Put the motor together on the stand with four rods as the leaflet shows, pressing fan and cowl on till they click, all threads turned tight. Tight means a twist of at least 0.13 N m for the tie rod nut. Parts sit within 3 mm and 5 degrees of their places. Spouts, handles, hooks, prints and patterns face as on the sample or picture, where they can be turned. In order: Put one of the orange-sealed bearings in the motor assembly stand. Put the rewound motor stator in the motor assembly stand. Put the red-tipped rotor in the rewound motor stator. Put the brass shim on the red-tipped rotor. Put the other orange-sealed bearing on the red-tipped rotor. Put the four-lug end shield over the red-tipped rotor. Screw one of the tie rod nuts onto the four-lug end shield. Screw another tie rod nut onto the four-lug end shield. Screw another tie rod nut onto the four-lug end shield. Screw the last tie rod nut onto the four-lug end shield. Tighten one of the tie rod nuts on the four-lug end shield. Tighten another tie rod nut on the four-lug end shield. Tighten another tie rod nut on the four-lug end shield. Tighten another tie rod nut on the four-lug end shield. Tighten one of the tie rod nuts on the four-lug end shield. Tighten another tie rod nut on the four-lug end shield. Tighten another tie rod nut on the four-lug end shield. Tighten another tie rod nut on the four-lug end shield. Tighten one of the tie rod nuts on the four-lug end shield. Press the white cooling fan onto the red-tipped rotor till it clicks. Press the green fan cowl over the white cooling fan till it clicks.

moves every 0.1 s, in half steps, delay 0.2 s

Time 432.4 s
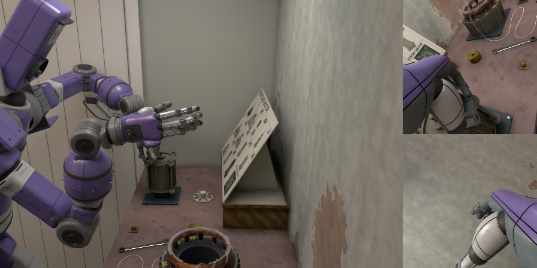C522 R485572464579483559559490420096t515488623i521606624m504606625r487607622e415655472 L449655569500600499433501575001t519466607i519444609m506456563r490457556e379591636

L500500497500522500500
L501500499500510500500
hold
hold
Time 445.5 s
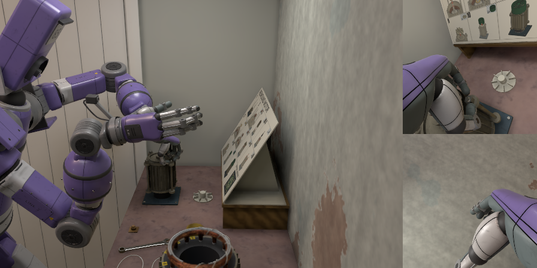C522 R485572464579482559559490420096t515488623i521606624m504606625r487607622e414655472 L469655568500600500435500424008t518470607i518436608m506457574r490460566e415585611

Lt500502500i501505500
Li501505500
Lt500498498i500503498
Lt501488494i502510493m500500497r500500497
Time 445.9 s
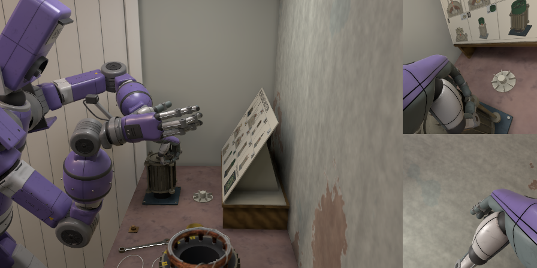C522 R485572464579482559559490420096t515488623i521606624m504606625r487607622e414655472 L469655568500600500435500424003t518468607i519442608m506457574r490460566e415585611

Lt503480488i504517487
Lt503479487i504519486m500500497r500500497
Lt503477486i504521485m500500497r500500497
Lm500500497r500500497
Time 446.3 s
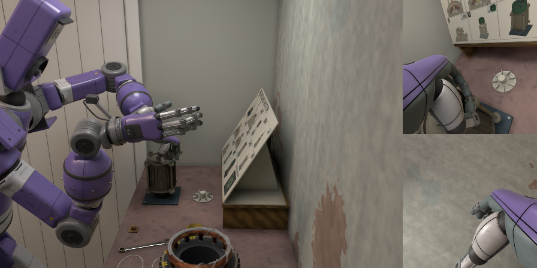C522 R485572464579483559559490420096t515488623i521606624m504606625r487607622e414655472 L469655569500600500435500424001t518466606i519443608m506457572r490460564e415585611

Lm500500497r500500497
Lm500500497r500499497
hold
Li505522483m500500497r500499497
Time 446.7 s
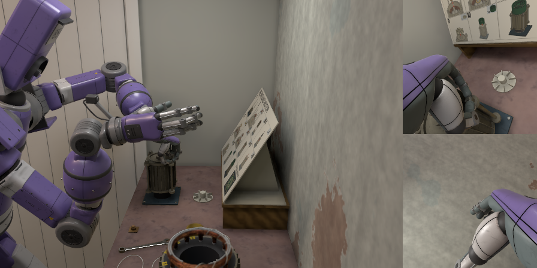C522 R485572464579482559559490420096t515488623i521606624m504606625r487607622e414655472 L469655568500600500435500424001t518466607i519443608m507456568r490460560e415585611

L500502500500504500500
L500502500499514501500m500500497r500499498
L500500500499524501500
L500500500500530500500
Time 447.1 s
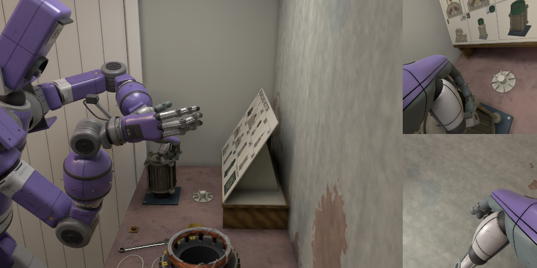C522 R485572464579482559559490420096t515488623i521606624m504606625r487607622e414655472 L469655568500600500433500426001t518466607i519443608m507456565r490458557e415585611

L500502500500530500500m500499499r500499499
L501500499500530500500
L501500499500530500500e481496518
L501500499499530499500
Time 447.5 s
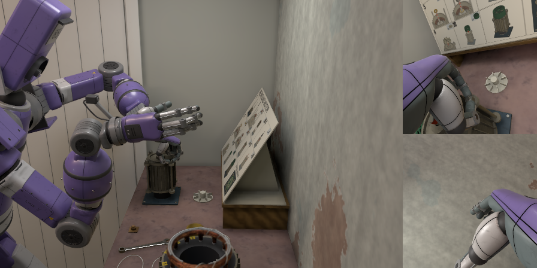C522 R485572464579482559559490420096t515488623i521606624m504606625r487607622e414655472 L469655569500600500419500441001t519466607i518443608m507456563r490457556e411585615

L501500499500528500500
L501500499500518500500
hold
hold
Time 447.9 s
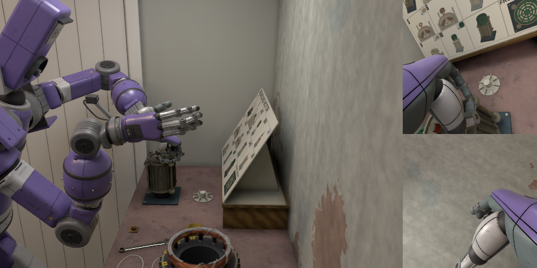C522 R485572464579482559559490420096t515488623i521606624m504606625r487607622e414655472 L469655569500600500409500459001t519466607i518443608m507455563r490457555e407585619

hold
hold
L501500499500512500500
L501500499500526500500
L501500499500530500500
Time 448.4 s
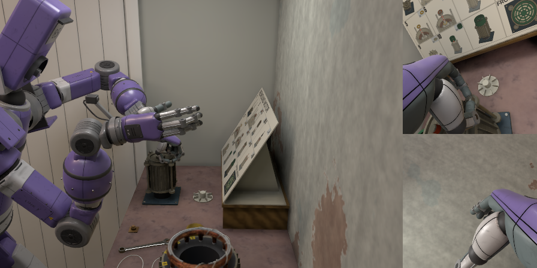C522 R485572464579482559559490420096t515488623i521606624m504606625r487607622e414655472 L469655569500600500408500462001t519466607i518443608m507455563r490457555e407585620

L501500499500530500500e480496516
L501500499500532500500
L501500499500530500500
L501500499500518500500
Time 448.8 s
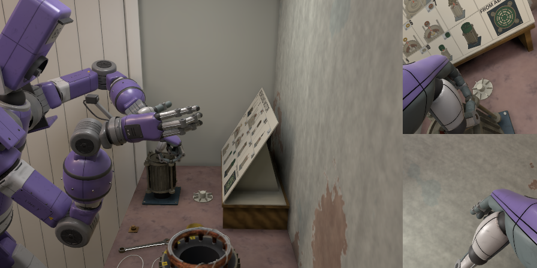C522 R485572464579482559559490420096t515488623i521606624m504606625r487607622e414655472 L470655569500600500402500483001t519466607i518443608m507455563r490457555e403585623

hold
hold
Lt500479487i505520485
L500498497t500490495i502510494
L501492499t500501500i500501500
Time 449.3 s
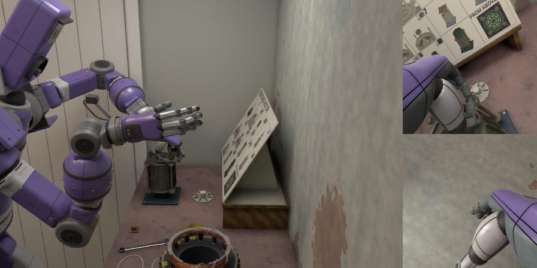C522 R485572464579482559559490420096t515488623i521606624m504606625r487607622e414655472 L470655569500600500400500493001t519466607i518443608m507455563r490457555e400585625

L500488500499498501500i500499500
L500488500500484500500t500502500i500498500
L497496500500464500500t500503500i500497500
L499502499500442500500t499505501i499493500m500501504r500502504e539494468
L499502501500426500500t499502499i499494499m500502507r500501505
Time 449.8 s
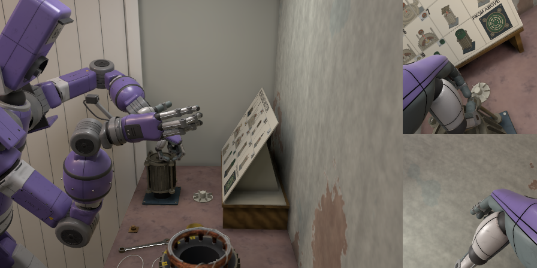C522 R485572464579482559559490419096t515488623i521606624m504606625r487607622e414655472 L470653569500600500401500489003t519467607i518442609m507455563r490457555e401585624

L499500501501418501500t499500499m500502507r500501506e555490448
L497500500501416501500m500500506r500501506
L499500499501416501500m500499505r500501505
L499502499501418501500e545506446
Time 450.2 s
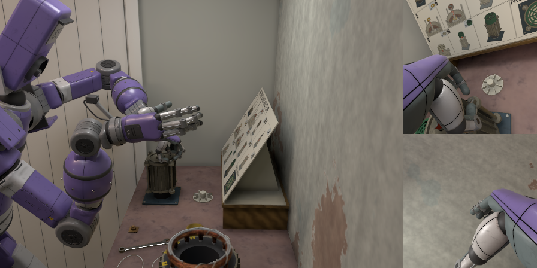C522 R485572464579483559558490419096t515488623i521606624m504606625r487607622e414655472 L469653569500600499418499443009t518471606i518436608m507457569r490458560e410584616

L499500499501434501500i500501500r500500502
L499500499503452500500
L500500500500474500500
hold
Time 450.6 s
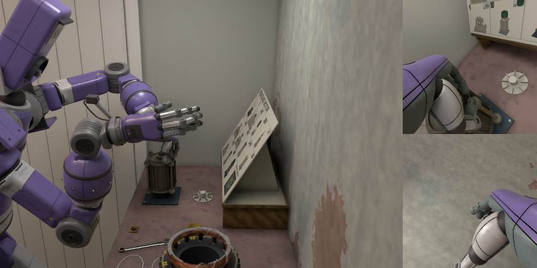C522 R485572464579483559558490419096t515488623i521606624m504606625r487607622e414655472 L469653568500600500463499407009t518470606i518435608m507457574r490459565e420585605

L499500501500500500500
hold
hold
L500504500500502500500
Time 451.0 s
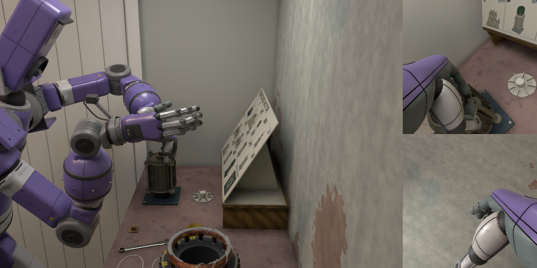C522 R485572464579482559559490420096t515488623i521606624m504606625r487607622e414655472 L469653568500600500474500403008t518470606i518436608m507457574r490459566e421586603

L500508500
L500510500500502500500
L500508500
hold
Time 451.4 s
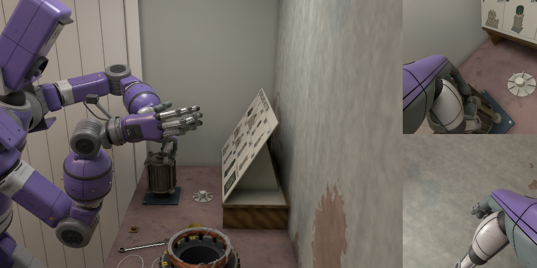C522 R485572464579482559559490420096t515488623i521606624m504606625r487607622e414655472 L469654568500600500473500404008t518470606i518436608m507457574r490459566e421586603

L500502500
hold
hold
hold
Lt500495500i501505500
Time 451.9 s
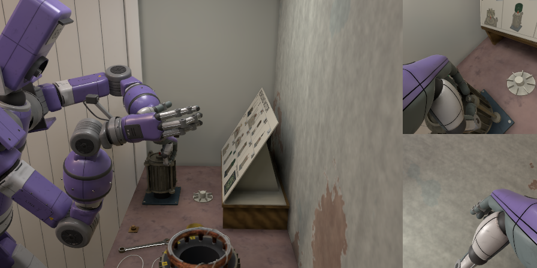C522 R485572464579483559559490420096t515488623i521606624m504606625r487607622e414655472 L469655568500600500473500404008t518470606i518436608m507457574r490459566e421587603

hold
Li501505500
Lt500502500i500505500
L501500501t500503500i500505500
Lt500501499i500501499
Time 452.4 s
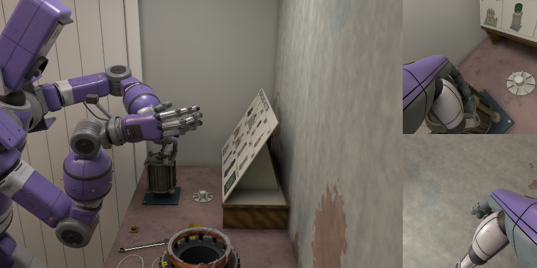C522 R485572464579482559559490419096t515488623i521606624m504606625r487607622e414655472 L469655568500600500472500404003t518467607i519441608m507457574r490459566e421587603

Lt501490496i502508495m500500498r500500498
Lt502481490i503515489m500500497r500500497
Lt502478487i504519486m500500497
Lm500500497r500500497
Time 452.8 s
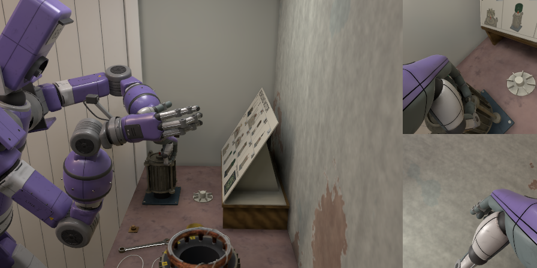C522 R485572464579483559559490420096t515488623i521606624m504606625r487607622e414655472 L469655568500600500473500404002t518467606i519444607m507456573r490459565e421587603

Lt503478486i504521485m500500497r500500497
Lt503478486m500500497
Li505522484m500500497r500500497
hold
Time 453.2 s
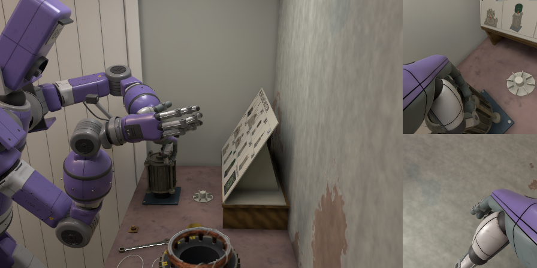C522 R485572464579482559559490420096t515488623i521606624m504606625r487607622e414655472 L469655568500600500472500404001t518466606i519443608m507456569r490459561e421586603

Lt503478485m500500497r500499497
hold
hold
L500502500500514500500m500499498r500499498
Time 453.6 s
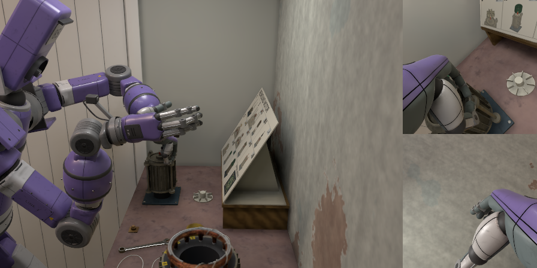C522 R485572464579482559559490420096t515488623i521606624m504606625r487607622e414655472 L469655568500600500472500404001t518466607i518443608m507456565r490459558e421586603

L500502500500526500500
L501502501500530500500
L501502501500530500500e485492519
L501502501500530500500
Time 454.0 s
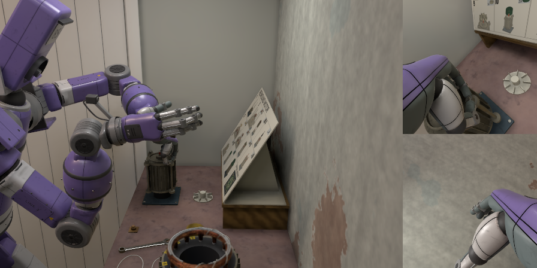C522 R485572464579482559559490420096t515488623i521606624m504606625r487607622e414655472 L469655568500600500461500408001t519466607i518443608m507455563r490457556e420586605

L503502500499532501500
L503502500499532501500
L503502500500530500500
L503502500500520500500
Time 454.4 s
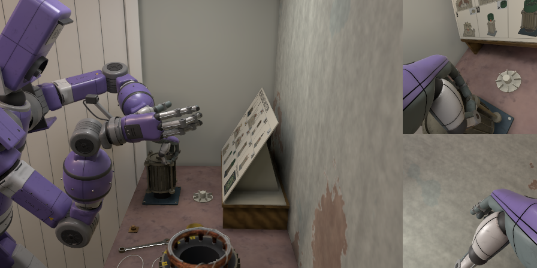C522 R485572464579482559559490420096t515488623i521606624m504606625r487607622e414655472 L469655569500600500442500419002t520466607i518443609m507455563r490457556e417585609

hold
L501502499
hold
hold
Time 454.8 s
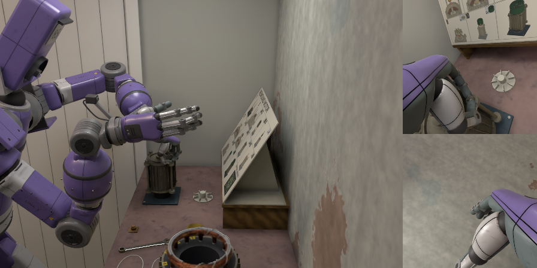C522 R485572464579482559559490420096t515488623i521606624m504606625r487607622e414655472 L469654569500600500433500426002t520466607i518443609m507455563r490457556e415585612

hold
L501502499500512500500
L503502500500522500500e488492511
L503502500499518499500
hold
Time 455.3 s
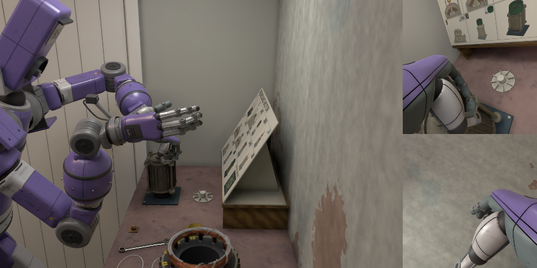C522 R485572464579482559559490420096t515488623i521606624m504606625r487607622e415655472 L469654569500600500431500428002t521466607i518443609m507455563r490457556e414585612

hold
Lt498478485i505522482r500499500
hold
hold
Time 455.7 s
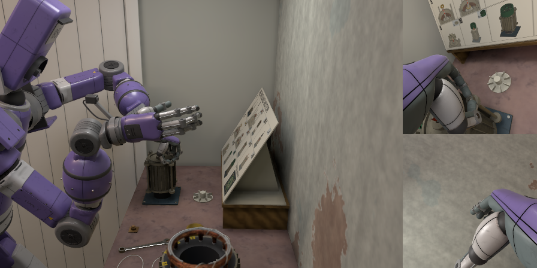C522 R485572464579482559559490420096t515488623i521606624m504606625r487607622e414655472 L469654569500600500426500433002t521466607i518443609m507455563r490457556e413584614

L501502499500508500500
L501502499500514500500
L501502499499512501500
hold
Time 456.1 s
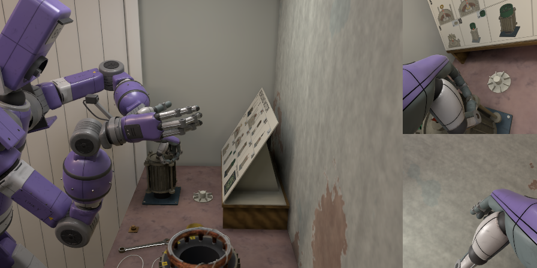C522 R485572464579482559559490420096t515488623i521606624m504606625r487607622e414655472 L469655569500600500424500434002t520466607i518443609m507455563r490457556e412584614

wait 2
L501500499t499482489i504519486
Lt499492496i502508495
Lt500501500i500499500
L503498497
L501488499t500502500i499498500
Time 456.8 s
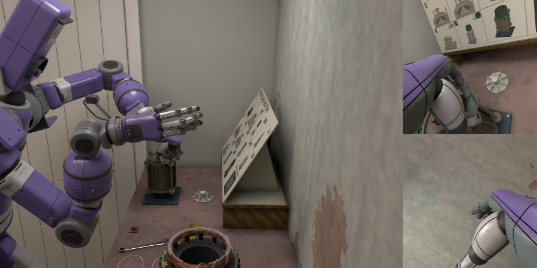C522 R485572464579482559559490420096t515488623i521606624m504606625r487607622e414655472 L469654569500600500421500438002t521466607i519443609m507455563r490457556e411584615

L500474500t500503500i500498500
L494456506t499505500i499494500m500500501r500501501
L487448515500496500500t498504500i499494499m500501505r500502505
L468462536500490500500t498501500m500500506r500503506
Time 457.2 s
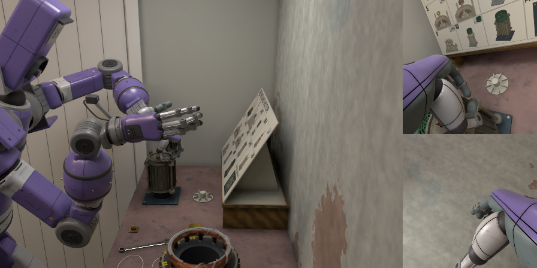C522 R485572464579482559559490420096t515488623i521606624m504606625r487607622e414655472 L469651569500600499421500439006t521469607i518440609m507455563r490457556e411583615

L448486555501486501500m500500506r500502507e452496543
L439498566501484501500t499499500m500500506r500501505e441504548
L439500566500482500500r500500504e438510548
L440506565500482500500m500500503e435514545
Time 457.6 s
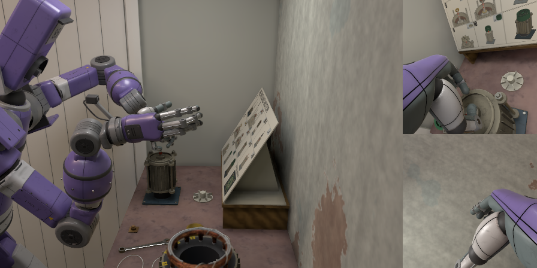C522 R485572464579482559559490420096t515488623i521606624m504606625r487607622e414655472 L461644577500600500426500433011t519471607i517435608m507456570r490460563e403580622

L446512557501486501500e441518537
L469522535501492501500e468516522
L487534515e490514507
L497536503
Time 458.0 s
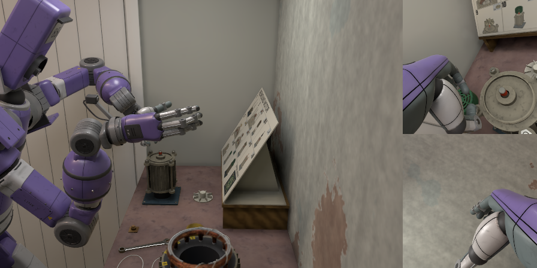C522 R485572464579483559559490420096t515488623i521606624m504606625r487607622e414655472 L449646590500600500434500425011t518471607i517435608m507456574r490460566e390583631

L500528500
L500516500
hold
hold
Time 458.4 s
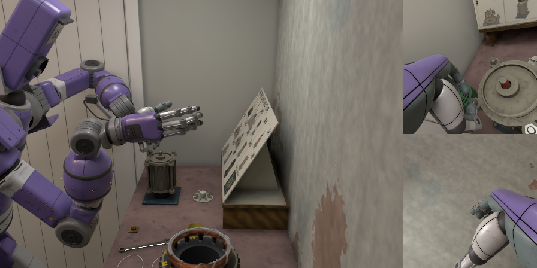C522 R485572464579482559559490420096t515488623i521606624m504606625r487607622e414655472 L448652591500600500435500424011t518471607i517435608m507456574r490460566e389586632

hold
L500502500500486500500t499498499i500502499
L500504500500474500500t500496498i501504498m500500498r500500498
L500506497500470500500t500499499i500501499m499500500r500500501
L500506497500470500500i500500501m499500501r500500501
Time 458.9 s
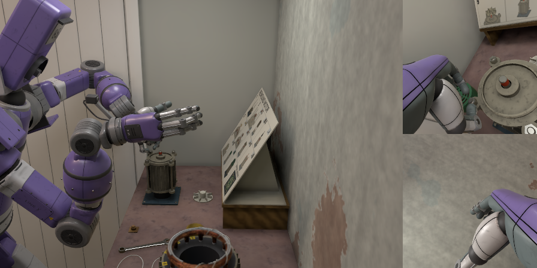C522 R485572464579482559559490420096t515488623i521606624m504606625r487607622e414655472 L448653591500600500438500422010t518471607i517435608m507456574r490460566e390586631

L500504497500470500500t500502501
L500504500500470500500m500500501e526494484
L500504500500470500500
L500504500500472500500
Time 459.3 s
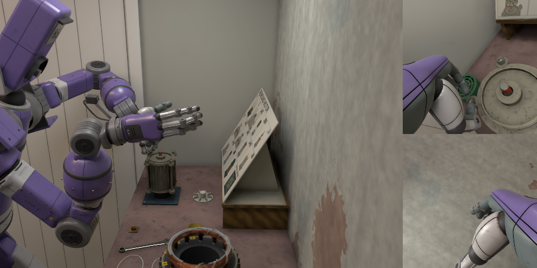C522 R485572464579483559559490419096t515488623i521606624m504606625r487607622e414655472 L448654591500600500457500410008t518470606i518436608m506456574r490460566e396587628

L499504499500482500500
hold
hold
Lt500497500i500503500
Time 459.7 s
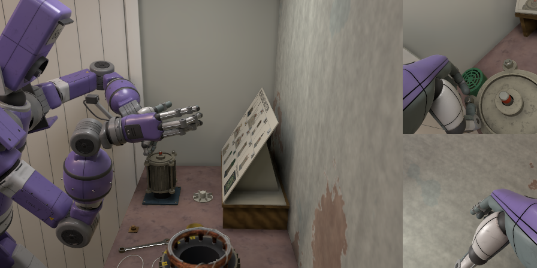C522 R485572464579483559559490419096t515488623i521606624m504606625r487607622e415655472 L448655591500600500475500403009t518470606i518436608m506456574r490460566e400586625

Lt500495500i501505500
Li501505500
Li501505500
Lt500503500i500505500
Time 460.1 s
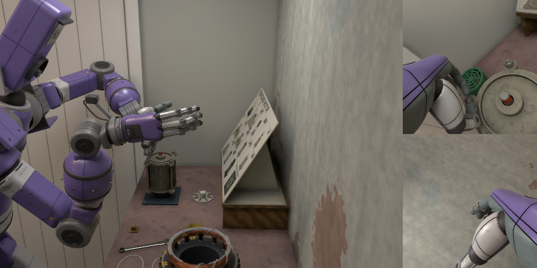C522 R485572464579482559559490420096t515488623i521606624m504606625r487607622e415655472 L448655591500600500475500403004t518467607i518439608m506456574r490460566e400586625

Li500503500
Lt501493496i501508495m500500499r500500499
Lt502483491i503514490m500500497r500500497
Lt503477487i505519485
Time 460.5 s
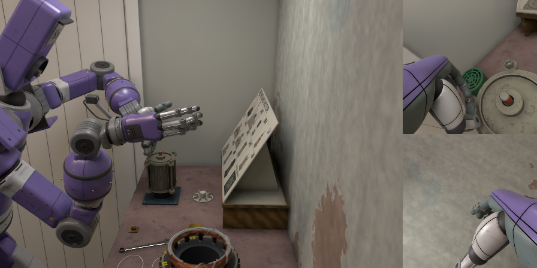C522 R485572464579483559559490420096t515488623i521606624m504606625r487607622e415655472 L448655591500600500475500403004t518469607i519443608m506456574r490460566e400586625

Lm500500497r500500497
Lt503477486i505522484m500500497r500500497
Lm500500497
Lm500500497r500500497
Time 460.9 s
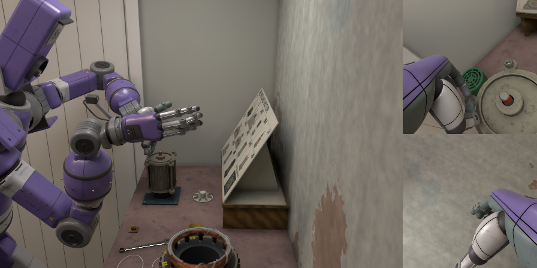C522 R485572464579482559559490420096t515488623i521606624m504606625r487607622e415655472 L448655591500600500475500403001t518466606i518443608m506456571r490460563e400586625

hold
Li505522483m500500497r500499497
hold
Lm500500497r500499498
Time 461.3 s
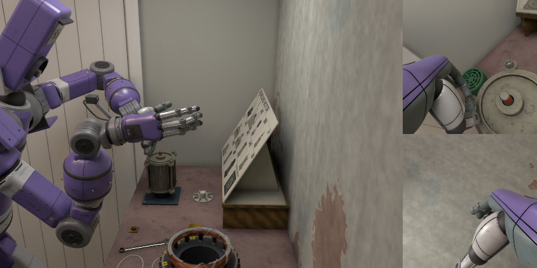C522 R485572464579482559559490420096t515488623i521606624m504606625r487607622e415655472 L448655591500600500475500403001t518466607i519443609m506456567r490459559e400586625

hold
Lm500499498r500499498
hold
L500500500500506500500
L501500501500520500500
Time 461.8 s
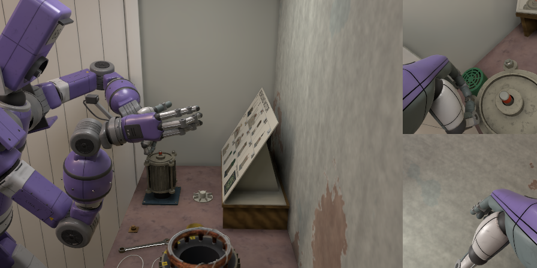C522 R485572464579482559559490420096t515488623i521606624m504606625r487607622e415655472 L448655591500600500474500403001t518466607i519443609m506455563r490458556e400586625

L501502501500530500500
L503502500500534500500
L503500500500536500500
L503500500500536500500e471498516
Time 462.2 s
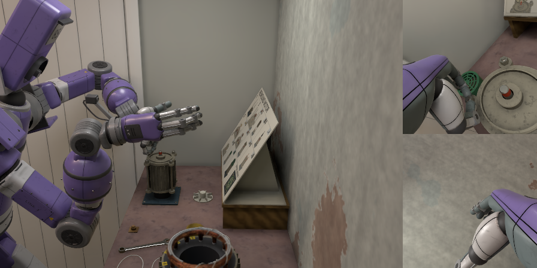C522 R485572464579482559559490420096t515488623i521606624m504606625r487607622e415655472 L448655591500600500460500408001t519466607i518443609m506455563r490458556e398586627

L503502500500528500500
L503502500500514500500
hold
hold
